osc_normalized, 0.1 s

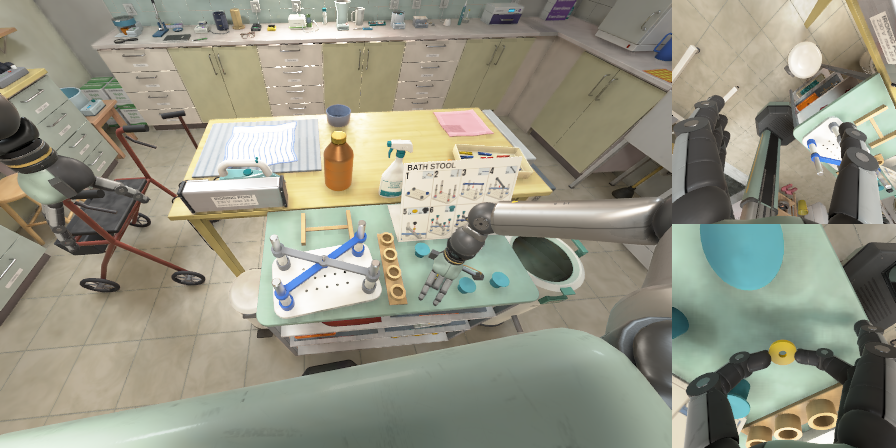R 391 -397 23, 0 0 -100, -78 63 0, 24, tips 0 -23 129, 23 83 142, 0 19 131, -23 92 138. L 517 428 366, -1 0 -100, 65 -76 -1, 126, tips 0 76 145, 23 -74 147, 0 -74 147, -23 -74 147. Base. Camera 128 -12 764, 59 -10 -80, -16 -99 0

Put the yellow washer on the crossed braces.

[0.001, 0.000, 0.024, 0.000, 0.000, 0.000, 0.85, 0.000, 0.000, 0.000, 0.000, 0.000, 0.000, 0.000, 0.000, 0.000, 0.000, 0.000, 0.000, 0.000, 0.000, 0.000, 0.000, 0.000, 0.000, -1.00, 0.000, 0.000, 0.000, 0.000, 0.000, 0.000, 0.000, 0.000, 0.000, 0.000, 0.000, 0.000, 0.000, 0.000, 0.000]
